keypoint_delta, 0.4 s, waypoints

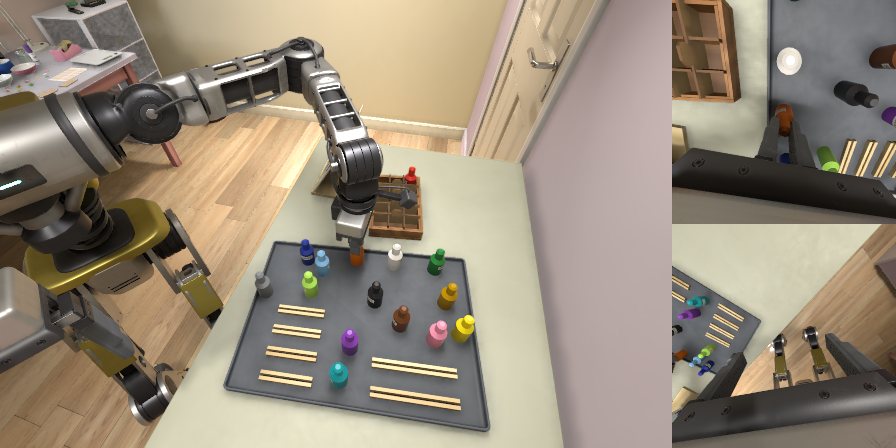R -268 293 69, 0 100 0, -79 0 -62, 110. L 23 495 376, 0 100 1, -31 1 -95, 15. Base. Camera 560, -3 75 66, 100 4 0

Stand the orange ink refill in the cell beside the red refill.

L500477500504500514495501487 B500500500
